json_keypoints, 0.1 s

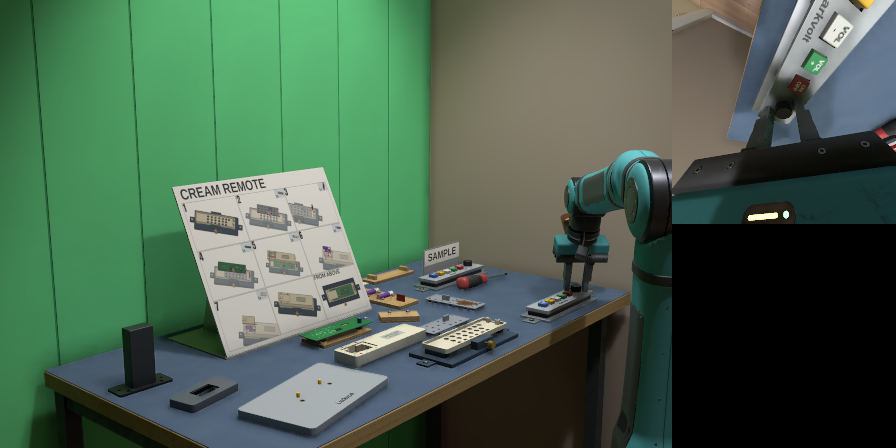R 343 -475 39, 16 -25 -95, 84 54 0, 30. Camera -244 1280 514, 57 -80 -18, -82 -58 -1
{"arm": {"points": [323.6, -444.1, 153.1, 322.0, -488.0, 38.7, 363.9, -461.2, 38.6]}}

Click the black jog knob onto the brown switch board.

{"arm": {"points": [323.2, -444.2, 155.6, 318.7, -489.6, 41.0, 366.6, -459.1, 41.2]}}
